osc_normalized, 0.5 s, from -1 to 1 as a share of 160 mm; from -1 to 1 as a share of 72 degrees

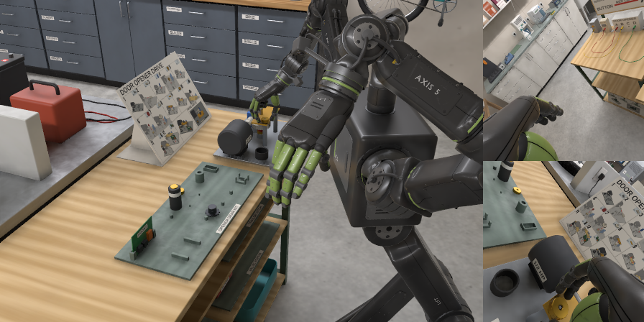R 234 -583 124, 4 0 -100, 99 11 3, 33, tips 15 23 124, 23 71 126, 6 71 125, -10 41 66, -22 39 59. L 269 416 508, 0 1 -100, -77 -64 -1, 96, tips 15 12 123, 21 -106 124, 4 -106 125, -13 -107 122, -28 -104 102. Base. Camera 385 1085 939, -3 -86 -51, -100 5 -1

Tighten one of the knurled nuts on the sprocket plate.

[-0.017, 0.000, -0.008, -0.013, 0.001, 0.708, 0.31, 0.000, 0.000, 0.000, 0.000, 0.000, 0.000, 0.000, 0.000, 0.000, 0.000, 0.000, 0.000, 0.000, 0.000, 0.000, 0.003, -0.006, 0.001, 0.000, 0.000, 0.000, -1.00, 0.000, 0.000, 0.000, 0.000, 0.000, 0.000, 0.000, 0.000, 0.000, 0.000, 0.000, 0.000, 0.000, 0.000, 0.000, 0.000, 0.000, 0.000]
